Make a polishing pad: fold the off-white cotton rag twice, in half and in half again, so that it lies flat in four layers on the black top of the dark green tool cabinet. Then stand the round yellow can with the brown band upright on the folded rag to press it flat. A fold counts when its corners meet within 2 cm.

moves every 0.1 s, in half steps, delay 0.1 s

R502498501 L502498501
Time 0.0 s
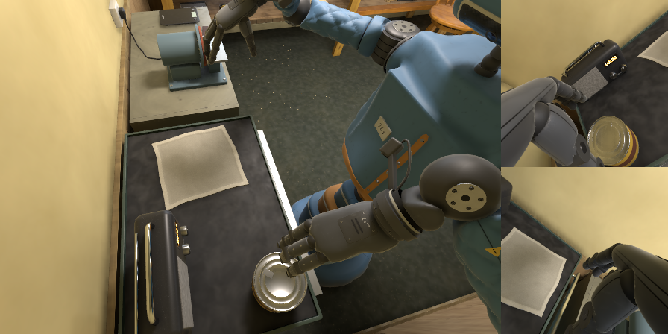C558 R492593399500600500403500475096t517487622i529606624m506607625r482607621e542591462 L534602277500600500597500525096t517513622i529394623m506393625r482393621e603588229

Lm500502500
Lm500519499r501511502
Lm500544486r504542495
Li500501500m500556464r505564468
Lm500544457r504554450
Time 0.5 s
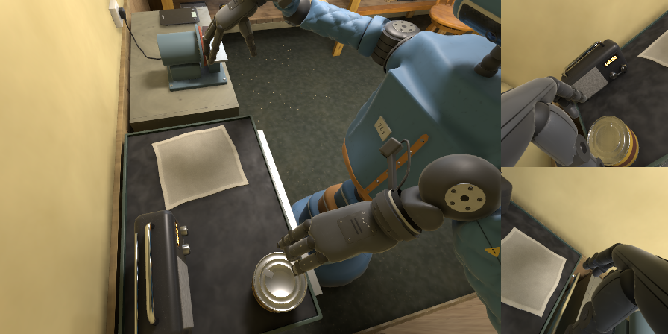C558 R491593399500600500403500475096t517487622i529606624m506607625r482607621e542591462 L534602277500600500597500525087t517513622i529394623m506424619r484419621e603588229

Lm500521467r501527455
hold
Lm500502493r500501492
Lm500500495r500500495
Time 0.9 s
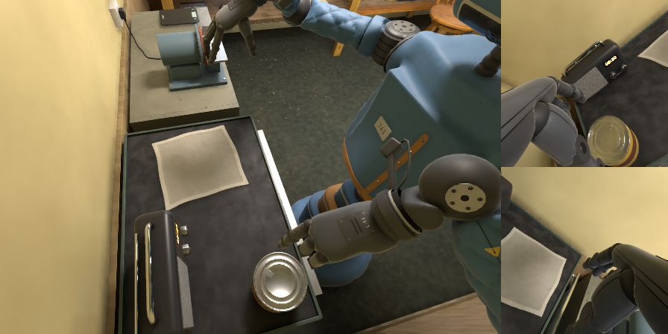C558 R491593399500600500403500475096t517487622i529606624m506607625r482607621e542591462 L534602277500600500597500525071t517513622i529395624m506456579r487460572e603588229

Rm500498500 Lr500499496
Rm500481499r501490501 Lr500499497
Rm500456486r504458495
Ri500499500m500444464r505436468
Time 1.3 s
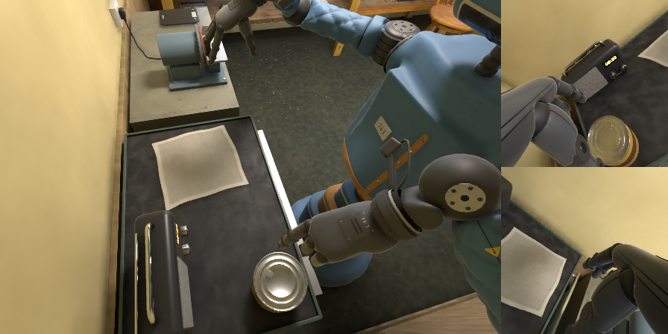C558 R491593399500600500403500475096t517487622i529606624m506596624r483601622e542591462 L534602277500600500597500525071t517513622i529395624m506456575r487460567e603588229

Rm500456457r504446448
Rm500479467r501474452
Rr500495474
Rm500498493r500500492
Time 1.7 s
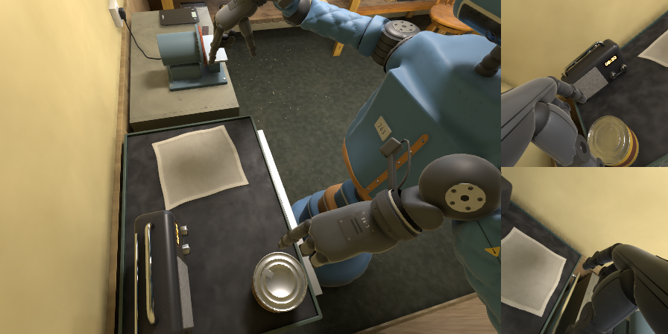C558 R491593399500600500403500475071t517487622i529605624m506544581r487540572e542591462 L534602277500600500597500525071t517513622i529395624m506456575r487460567e603588229

Ri500499501m500500495r500500497 Li500501501
R502504501t500506502i499489502 L499502510t500494502i499511502
R498516499t500511502i498483502 L491512525t500489502i498517502
R494532500499498502500t500512502i499486501 L480526544499498502500t500488502i499514501
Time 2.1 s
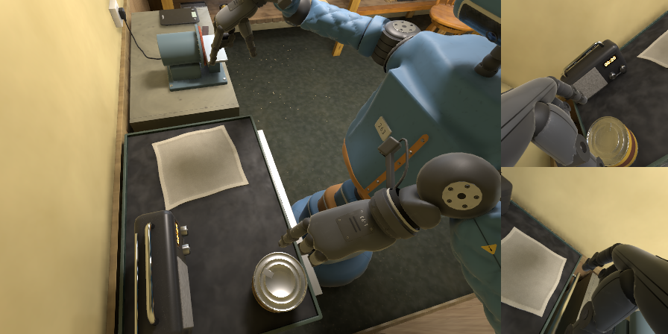C558 R491594398500600500403500475066t517489623i528599625m506544575r487540567e542591462 L533603279500600500597500525066t517511623i528401625m506456575r487460567e602588229

R489548500499496502500t500512500i499490499 L467538563499496502500t500488500i499510499
R487556500499496502500t500510499i499491499 L463546576499496502500t500490499i499509499
R485558499499496504500t500509500i499490500 L461548580499496504500t500491500i499510500
R486560497t500511500i500495500 L461548580t500489500i500505500
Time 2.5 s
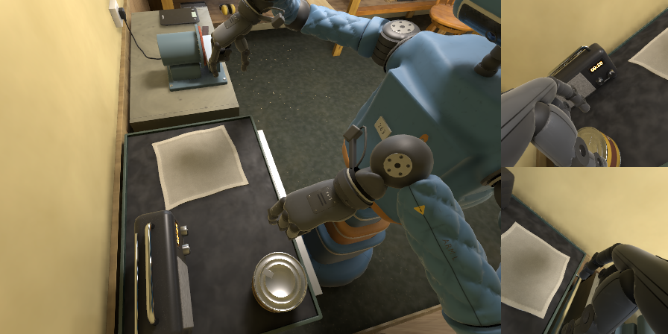C558 R488605398499600500404499473043t517504624i527584625m506544575r487540567e543596464 L525612293499600499596501527043t517496624i527416625m506456575r487460567e591591236

R486560497499498502500t500505500i500495500 L461548580501498504500t500495500i500505500e443516558
R486560497499496502500 L459548579501496504500
R486560497499496504500t500502500 L459546579499496504500t500498500
R486560497499496504500 L461548580
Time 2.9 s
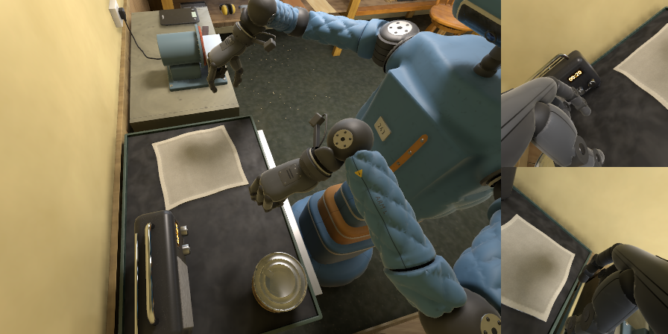C558 R484618398497600499405497470033t517511624i526578625m506544575r487540567e545603467 L516623310497600499595503530033t517489624i526422625m506456575r487460567e579595249

R486560497 L462548578501496504500
R486560497499498504500t500503500e509520505 L462548578501496504500t500497500
R486560497499496504500t500506499i499493499m500500499r500500499 L462550578499498504500t500494499i499507499m500500499r500500499
R488560498499496504500t500502500i500499500m500499500r500500501 L464550572499496504500t500498500i500501500m500501500r500500499
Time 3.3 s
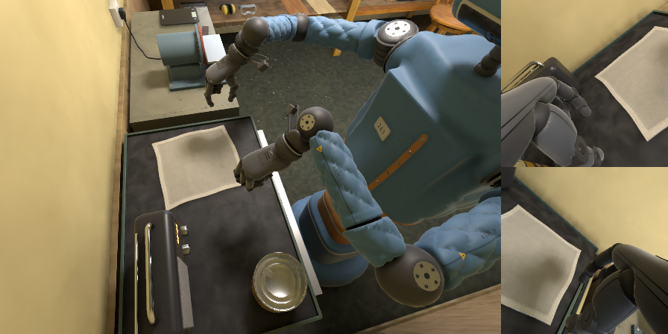C558 R481632397495600498405494468031t517514624i526577625m506544575r487540567e548609468 L507634328496600498595505532030t517486624i526423625m506456575r487460567e569600265

R491564497499496502500t500505500i500495500r500500499 L469554563501496504500t500495500i500505500e480522567
R494564498499496502500t499499500i500504500m500500501r500500501 L478558543501496504500t499501500i500496500m500500501r500500501e490524547
R499564497499496504500i500503500 L488562521i500497500r500500501e499532527
R501558496t500498500 L497558508501498503500e501532515
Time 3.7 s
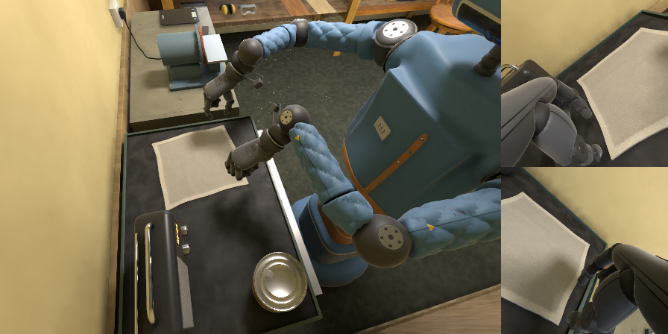C558 R478647397494600497406493465025t517517623i526574625m506543575r487540567e550614469 L500647340494600497594507535025t517483623i526425625m506457575r487460567e565605279

R503546499499498502500 L502546501501498504500t500501500
R503530499 L504530499
L503510499
hold
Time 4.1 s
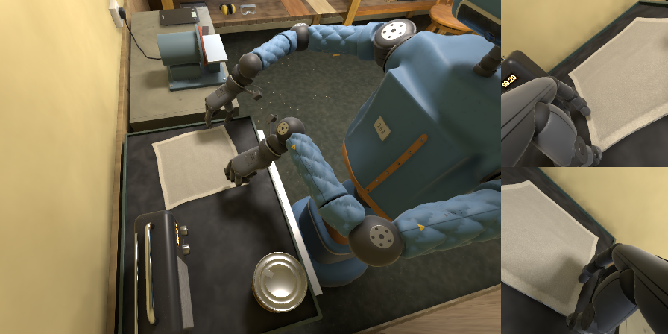C558 R478656397493600497407492464028t517516624i526577625m506544575r487540567e552618470 L500656341492600497593509535028t517484623i526423625m506456575r487460567e565611281

hold
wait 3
R505494498 L505494498
hold
R503494497 L505494498
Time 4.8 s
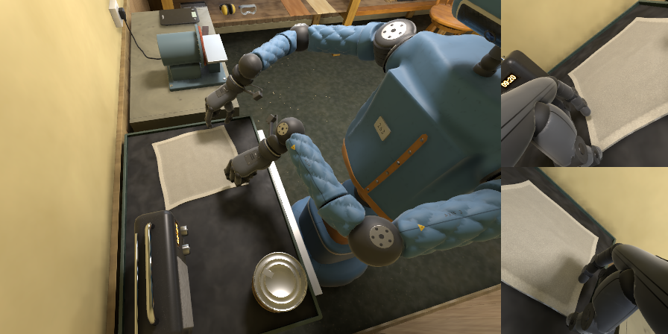C558 R478656397493600497407492464028t517516624i526577625m506544575r487540567e552618470 L500656341492600497593509535028t517484623i526423625m506456575r487460567e565611281

hold
R503496499
hold
R501504498 L499504497500498500500
R499510497 L497512497
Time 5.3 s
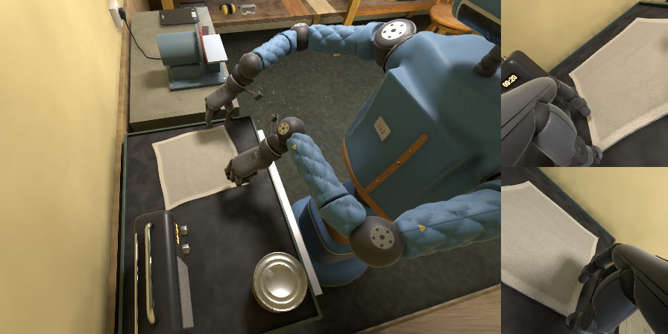C558 R478656397492600497407492464028t517516624i526577625m506544575r487540567e552618470 L500656340492600497593509535028t517484623i526423625m506456575r487460567e565611281

R497516497501500503500 L497518497
R499518497 L499518497
R501516496 L501516498
R503512497 L503512499
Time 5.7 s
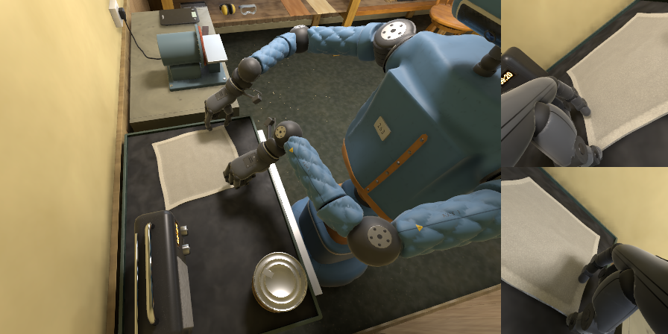C558 R477659397492600497407491464028t517516624i526577625m506544575r487540567e552620469 L499659340492600497593509536028t517484623i526423625m506456575r487460567e566613282

R503508497 L503508499500500500500
R503508499 L503508499
R503508499
hold
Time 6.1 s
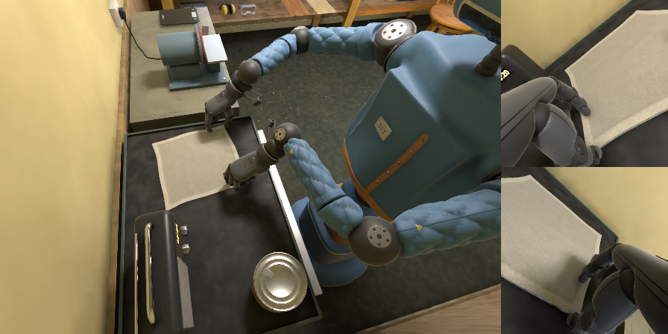C558 R477661396491600497407491464028t517516623i526577625m506544575r487540567e552620469 L499661340492600497593508536028t516484623i526423625m506456575r487460567e566613282

hold
Rt500506500i499496500 Lt501495500i500504500
R503506499 L503506499
Ri500496500 L503504499i500504500
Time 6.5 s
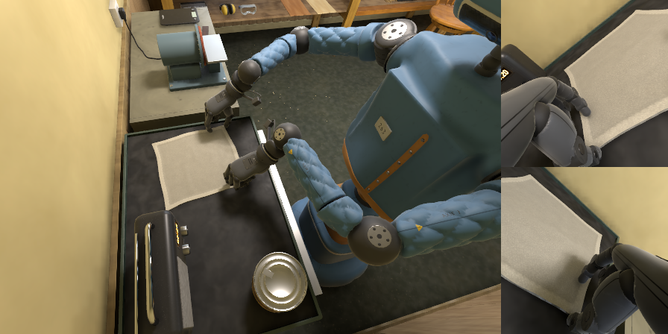C558 R477661396492600497407491464027t516516623i526575625m506544575r487540567e552620469 L499661340493600497593508536027t516483623i526425625m506456575r487460567e566613282

Ri500496500 Li500504500
R500504500t501505500i500496500 Li500504500
Ri500496500 Lt501496500i500504500
Rt501505500i500496500 Li500504500
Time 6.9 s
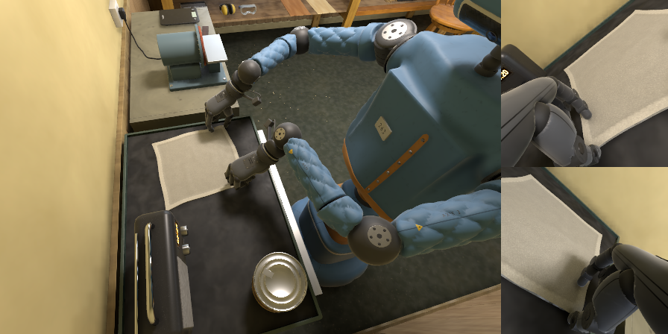C558 R477661396492600497407491464023t516518624i526570625m506544575r487540567e552620468 L499661340493600497593508536023t516482623i526429625m506456575r487460567e566614282

Rt501505500i500496500 L501502496t501495500i500504500
R503504499t501506500i500496500 Li500504500
Ri499496500 Lt501495500i500504500
Rt500506500i499496500 Lt501495500i500504500
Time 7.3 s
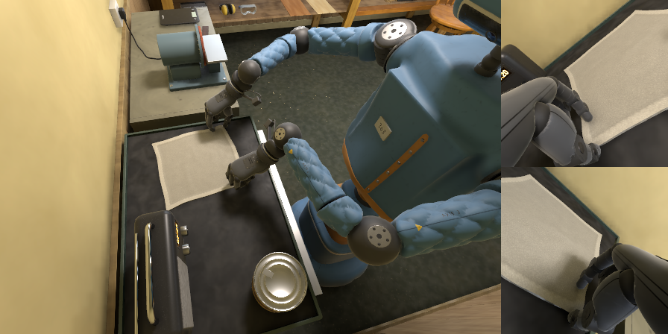C558 R477661396492600497407491464019t516520624i525566625m506544575r487540567e552620469 L499661340493600497593508536019t516481623i525434625m506456575r487460567e566614282

Rt500507499i499496500 L499504496t501495500i500504500
Ri499496500 Lt501495500i500504500
Rt501507500i500496500 L501504496t501494500i500504500
Ri500495500 Li500505500
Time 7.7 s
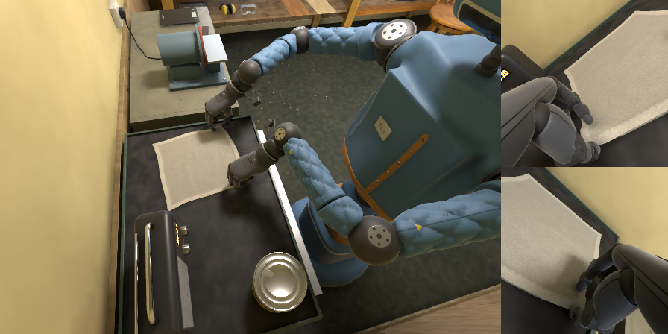C558 R477661396492600497407491464012t516524623i525561625m506544575r487540567e552620469 L499661340493600497593508536015t516479624i525438625m506456575r487460567e566614282

Ri500495500 Lt500494500i499505500
Rt500507500i499495500 Lt500493500i499505500
Rt500508500i499495500 Li499505500
Rt500508499i499494500 Lt500493500i499506500
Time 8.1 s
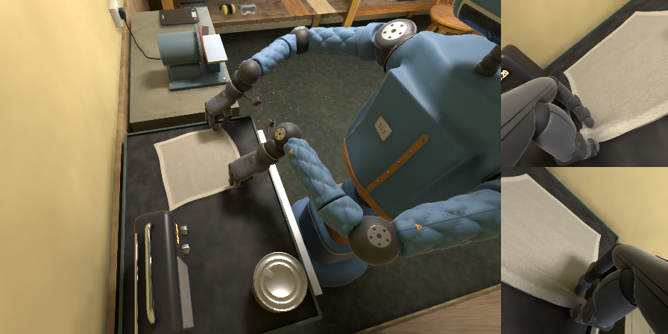C558 R477661396492600497407491464006t516528624i524556625m506544575r487540567e552620469 L499661341492600497593508536008t516474624i524443625m506456575r487460567e566614282

Rt500508499i499494499 Lt500493500i499506500
Rt500508499i499493498 Lt500492500i499507499
R502504501i500494498 Lt500492499i499507498
R502506501t501507499 Lt501491499
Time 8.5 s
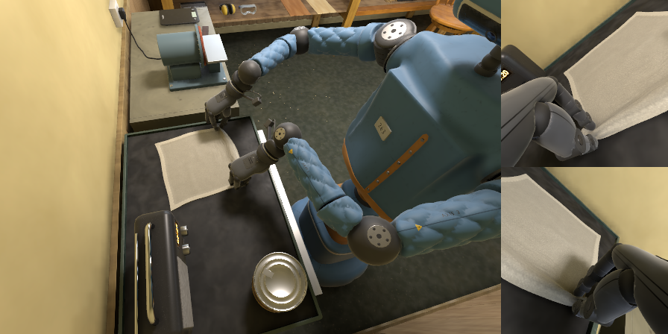C558 R477661396491600497407491464000t516533624i524552625m506544575r487540567e552620469 L499661341492600497593508536001t516470625i524448625m506456575r487460567e566614282

Rt501506499i500496499m500500499r500500499 Lt501490499
Rt501511497i499491497m500500498r500500498 Lt501494499i500503499
Rt502516495i499486494m500500497r500500497 Lt501490497i499508497m500500499r500500499
R503504499t502518494i499484493m500500497r500500497 Lt502485495i499514494m500500497r500500497
Rm500500497r500500497 Lt503481494i499517493
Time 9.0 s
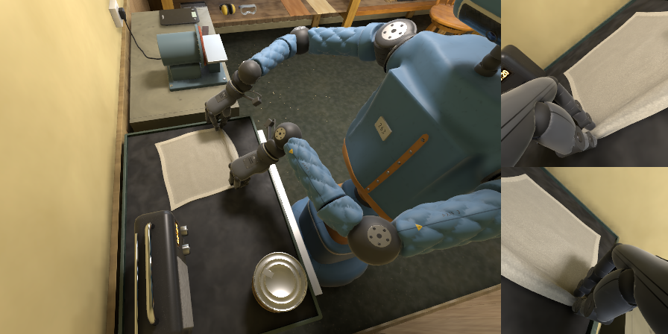C558 R477661396491600497407491464000t516534624i524551625m506544574r487540565e552620469 L499661341492600497593508536000t515467625i524449625m506456575r487460567e566614282

Rm500500497r500500497 Lm500500497r500500497
Rm500500497r500500497 Lm500500497r500500497
R502504501m500500497r500500497 Lm500500497r500500497
Rm500500497r500500497 Lm500500497r500500497
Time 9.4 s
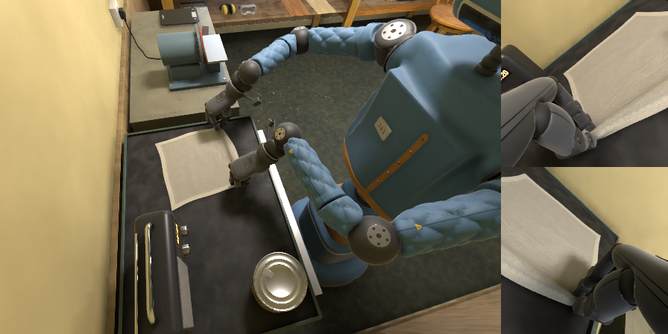C558 R477661396491600497407491464000t516535624i524551625m506544570r487540562e552620469 L499661341492600497593508536000t515468625i524451624m506456571r487460563e566614282

Rm500500497 Lm500500497r500500497
Rm500500497r500501497 Lm500500497
Rm500500497 Lm500500497r500499497
R504498499 L502498494m500500497
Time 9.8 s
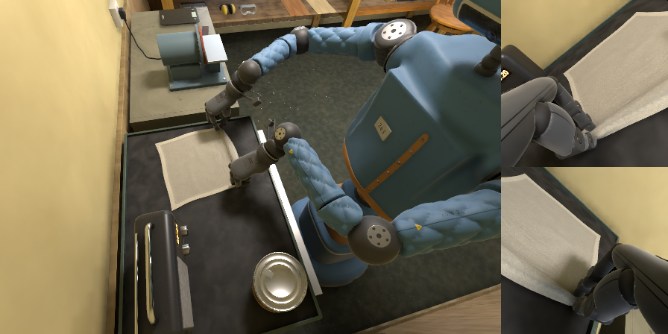C558 R477661396491600497407491464000t516535624i524551625m506544566r487541559e552620469 L499661341492600497593508536000t515468625i524451624m506456568r487460560e566614282

R511484500m500501498r500501499 L506484494m500500497
R517470500r500502499 L511468493m500499498r500499499
R523458500 L518458496m500499498
R532452501500502500500 L525454496r500499499
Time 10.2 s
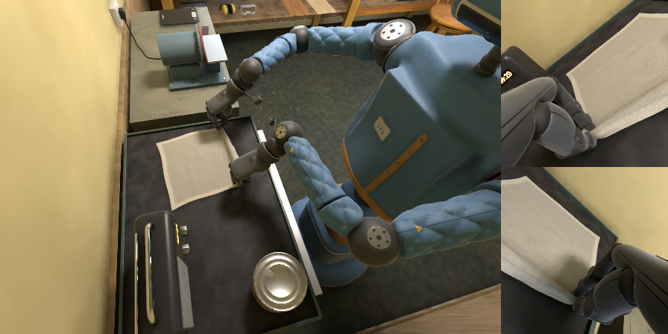C558 R479658396492600497407491464000t516535624i524551625m506545564r487542557e552619470 L499658340492600497593508536000t515467624i524451624m506456564r487459557e566612281

R547448500499504502500 L534450495499504502500r500499499
R558446497499506502500 L541446493497506503500e502474475
R564444499499506502500 L547444493497506503500e502472475
R566444500499506502500 L548444491499504502500e504476478
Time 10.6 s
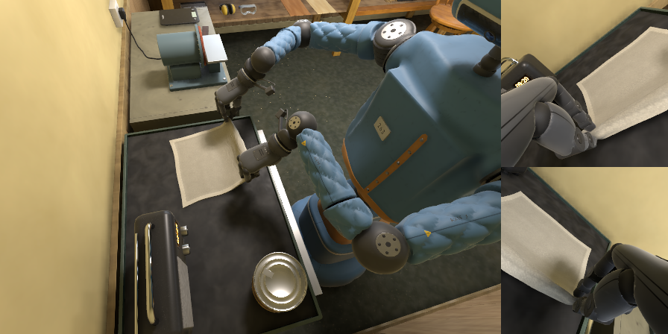C558 R488648396490599497406490467000t516535624i524551625m506545563r486543556e554616473 L506648339491599496594510534000t515467624i524451624m506455563r486457556e566608277

R564448499499504502500 L545448493499504502500e503480480
R556454499499504502500 L539454492499506502500e502474482
R541464498 L529466495e501466485
R526476499500502500500 L518476496e500468494
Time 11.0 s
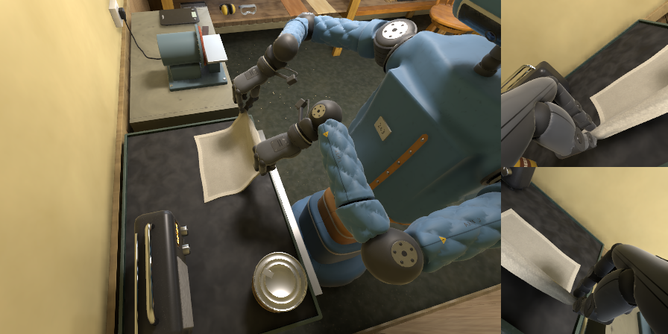C558 R501637396488599496405488470000t516535624i524551625m506545563r486543556e556612477 L515637338488599496595512530000t515467624i524451624m506455563r486457556e566603272

Le500482494
R504496499
hold
hold
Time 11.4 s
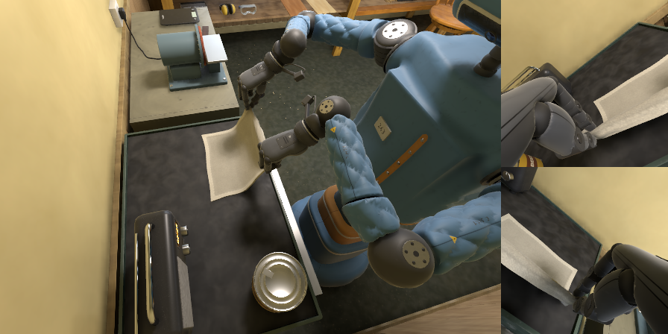C558 R504635396488599496405488471000t516535624i524551625m506545563r486543556e556611478 L517634338489599496595512530000t515467624i524451624m506455563r486457556e566598271

hold
hold
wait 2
R487502493502502501500 L489502494499502502500
R471508487 L472508488499504502500
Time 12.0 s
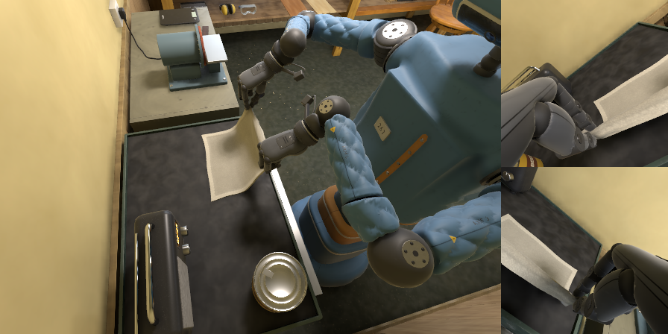C558 R503634396488599496405488471000t516535624i524551625m506545563r486543556e556611478 L517634338488599496595512529000t515467624i524451624m506455563r486457556e566598271

R454514481499504502500 L454516481499504502500
R440518479499504504500 L440520479499506504500
R436524477499504504500 L435524479501506504500
R440530479499506504500e477518462 L440530479501506504500
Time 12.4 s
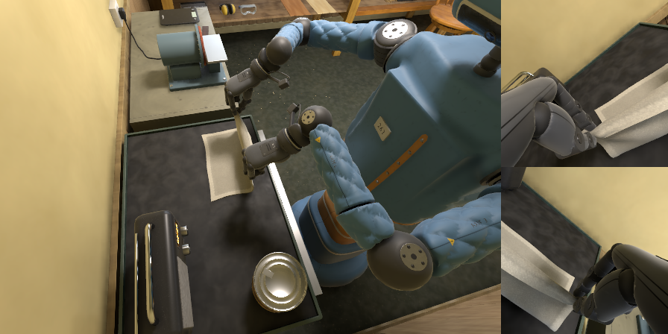C558 R492638392487599497404487474000t516535624i524551625m506545563r486543556e552614472 L505638334487599495596514526000t515467624i524451624m506455563r486457556e567600270

R453538483e486514474 L453538483501506504500
R468544489501502504500 L466546488
R477550494501502504500 L475552493499504502500
R479550495499504502500 L479550493499504504500e499522508
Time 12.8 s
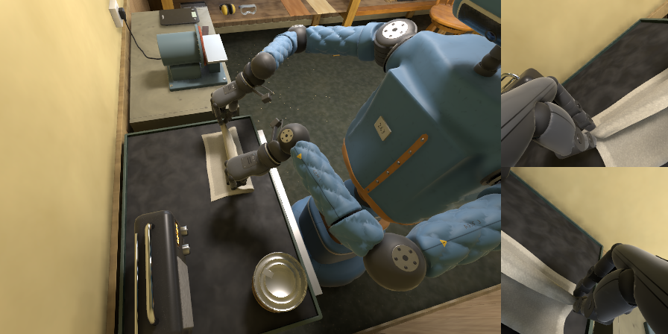C558 R482648389485599497404485477000t516535624i524551625m506545563r486543556e549618466 L495648331485599496596515523000t515467624i524451624m506455563r486457556e567604271

R482542496 L485542495
R489532494 L489530496
R495514496 L495514496
R500502500499500502500 L501502498
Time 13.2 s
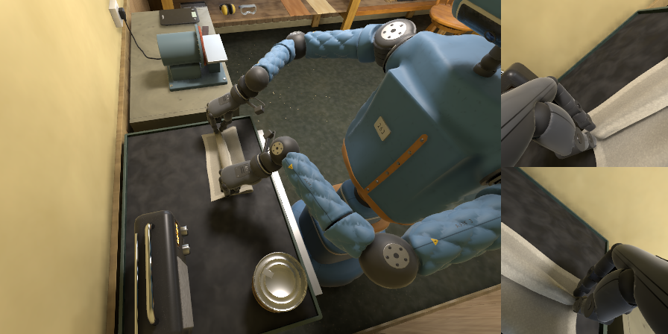C558 R478657388485599497404484478000t516535624i524551625m506545563r486543556e549622463 L491657331484599496596517521000t515467624i524451624m506455563r486457556e567608272

hold
hold
hold
Rt502508497i500494497m500499502r500499502 Lt502490497i499505498m500501503r500501502
Rt501492500i501512501m500498507r500499505 Lt501505499i501486501m500502507r500501505
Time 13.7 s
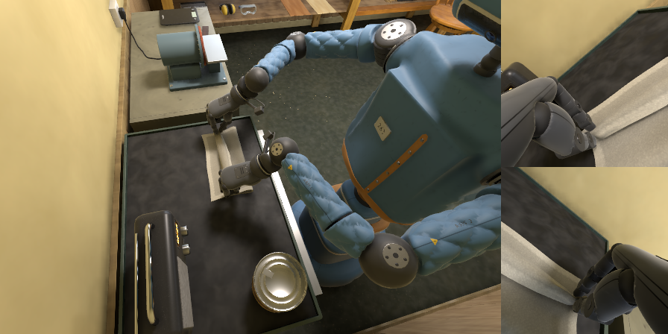C558 R477657389484599496404484478000t516535624i524551625m506545563r486543556e549622463 L491657331484599496596517521000t515467624i524451625m506455563r486457556e568609272

Rt501482499i502524500m500500508r500496508 Lt502516499i502479500m500499508r500502509
Rt501479500i502526500m500501507r500498507 Lt502519499i503473500m500500509
Rm500500506r500499506 Li502479499r500501505
Rt500493500i501507499 Lt500507500i501490500r500500503
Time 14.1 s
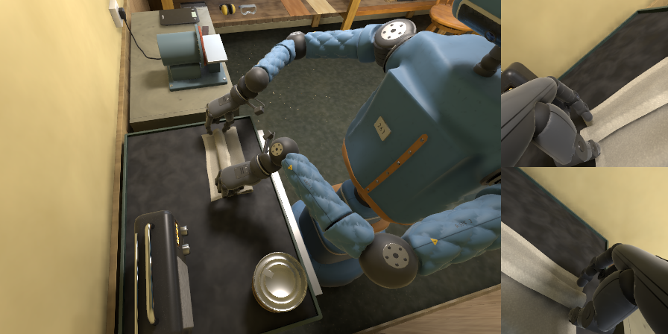C558 R477657389484599497404484478024t517519624i526574625m506545572r487540564e549622464 L491657331484599496596517521023t517481623i526428625m506456573r487459565e568609272

Rt500499500 Lt500501500
Ri500499500 Lr500500501
Li500501500
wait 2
R501496498 L501498498501500503500
R492494493500500506500 L490496499499500508500
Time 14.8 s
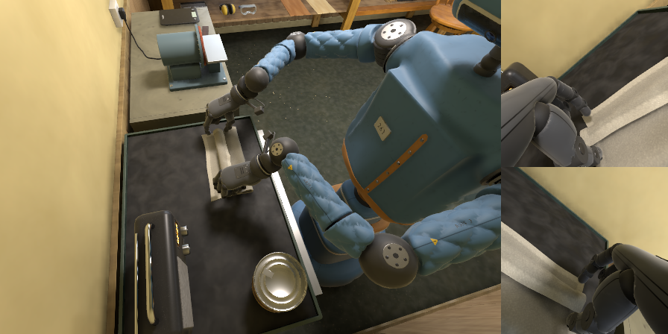C558 R477657389484599496404484478028t517516624i526577625m506543575r487540567e549622464 L491657331484599496596517521028t517484623i526423625m506456575r487459567e568609272

R479492488497500514500 L478494496498500512500
R469494485496500518500 L467492497497502516500
R466488484495500520500 L463488496495502520500
R469474485496500518500 L465474496496500518500
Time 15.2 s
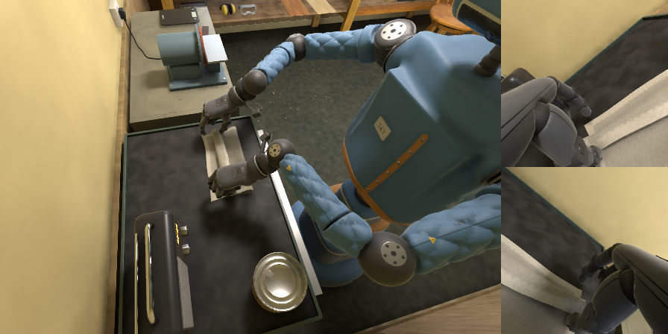C558 R473656387476597495405476479028t517516624i526577625m506543575r487540567e549624462 L486656330476597495595525521028t517484623i526423625m506456575r487459567e567609273

R475460487497500514500 L474458495498498512500e495482509
R487448483500492506500 L491442490e494466498
R500446475504482499500 L512438485500500500500
R512460466508474496500 L529448478502500494500
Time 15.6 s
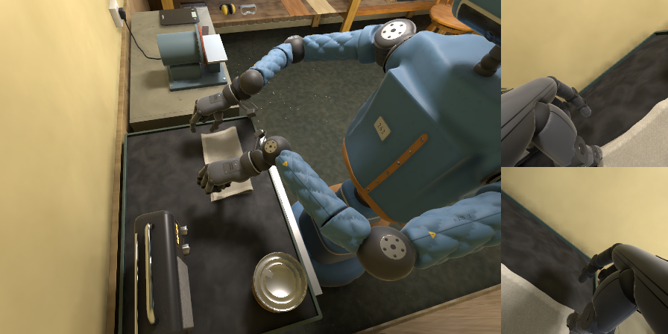C558 R466649383467594492409466477028t517516624i526577625m506543575r487540567e546623459 L480648329467594492592534520028t517484623i526423625m506456575r487459567e566606274

R520478461508468496500 L540462476503500492500
R524488457508464494500 L544468477503500492500
R524488457508464494500 L544468477501500492500
R522488457508464494500e483476483 L542468477501500492500
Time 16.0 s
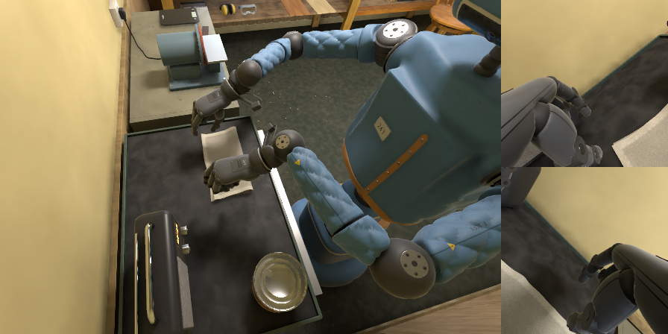C558 R470643376472596491415471455028t517516624i526577625m506543575r487540567e544619457 L487639325471596494593529521028t517484623i526423625m506456575r487459567e568601267

R523488459508464494500 L542470477503498492500
R523486459508464494500 L544472477503498491500
R524488457508464494500 L544470477501500490500
R522488457508464494500 L544468477501500492500
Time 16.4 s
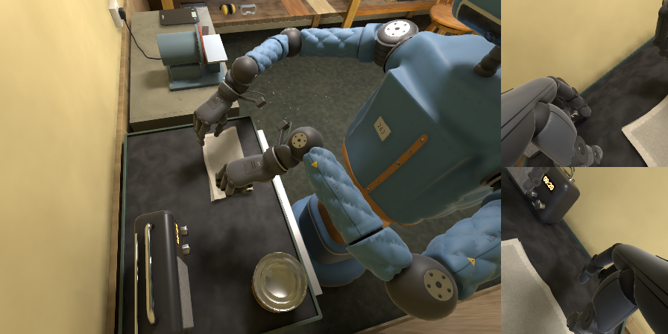C558 R474641367479597491430479432028t517516624i526577625m506543575r487540567e540614454 L496633320477597495595523522028t517484623i526423625m506456575r487459567e572598260

R521490459508464494500 L544468477503500492500e516478474
R522488457508464494500 L544470477503500492500
R524490456510464495500 L542470477501498492500
R524496457510464495500 L536480481501498492500
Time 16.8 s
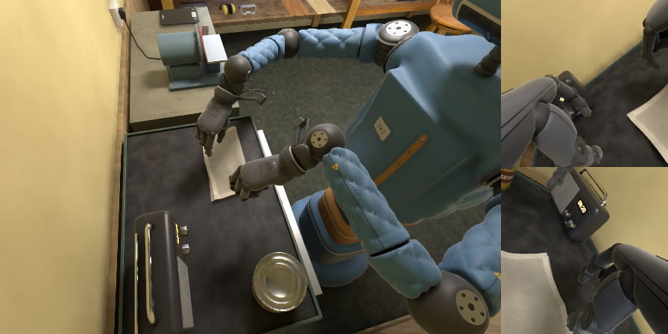C558 R479640357486599492450486414028t517516624i526577625m506543575r487540567e536611446 L505627315483598497596518522028t517484623i526423625m506456575r487459567e576594253

R524504457508464494500 L528488487500500494500
R524510457508464494500 L521494488501500496500
R524514457508464494500 L519496490501500496500
R521514459508464494500 L519498490
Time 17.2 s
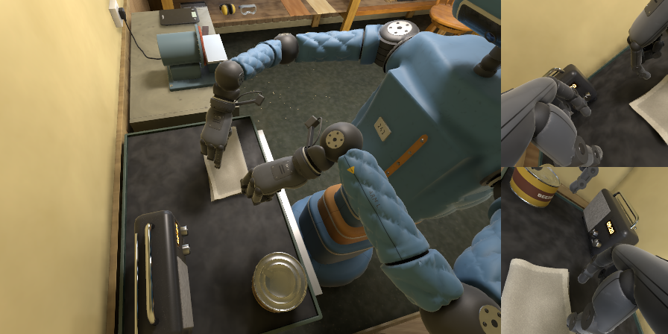C558 R483641348491600496475494403028t517516624i526577625m506543575r487540567e533610436 L512624312487599497597513523028t517484623i526423625m506456575r487459567e578592249

R521514459508464494500 L520496492501500496500
R524512457508464494500 L520496492
R525514458510464495500 L520496492501500498500
R521522465508468494500 L520498492499500496500
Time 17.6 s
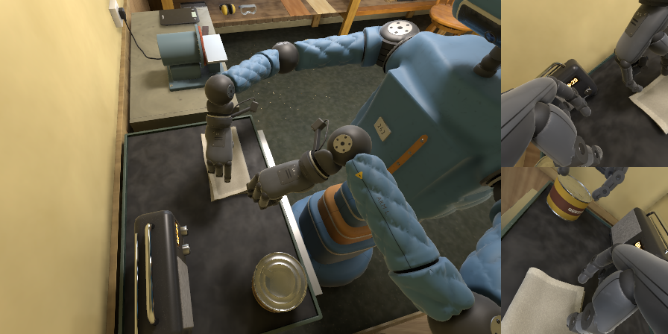C558 R488644339496600501502501400028t517516624i526577625m506543575r487540567e532609422 L515624310490599498597511523028t517484623i526423625m506456575r487459567e580592247

R516530472506476496500 L518498491
R510538484503486499500 L517496493501500496500
R506538496502496501500 L515496495
R503522503 L509498499
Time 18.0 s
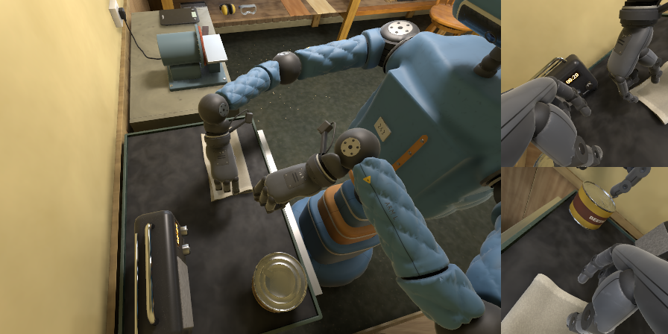C558 R491651332499600505521505402028t517516624i526577625m506543575r487540567e532610410 L519624308492600499597508523028t517484623i526423625m506456575r487459567e582592245

hold
hold
R502498501
hold
hold
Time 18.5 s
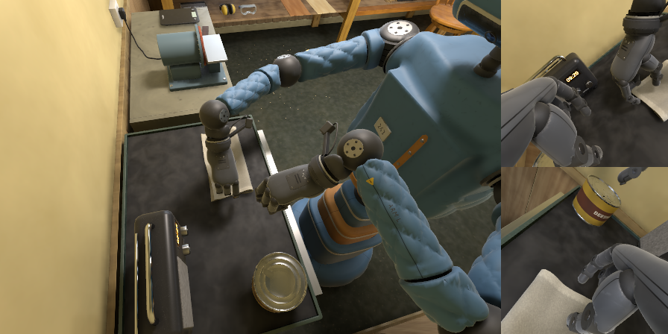C558 R491654332498600506521506402028t517516624i526577625m506543575r487540567e533611410 L520624307493600499597507523028t517484623i526423625m506456575r487459567e583592244

R503496503
R504498506 L503498503
hold
hold
L501496503
